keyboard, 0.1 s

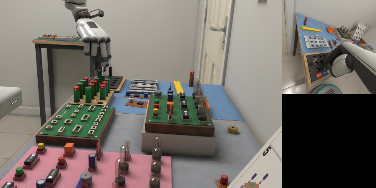R -161 266 1182, 2 100 -1, 64 -2 -77, 8, tips 21 52 176, 34 81 178, 9 83 177, -14 60 79, -31 59 72. Base. Camera 338, 1 31 95, 100 -4 0

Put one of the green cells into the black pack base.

> f2 x8 thumb -1 -6 2 index 1 2 1 middle 0 4 2
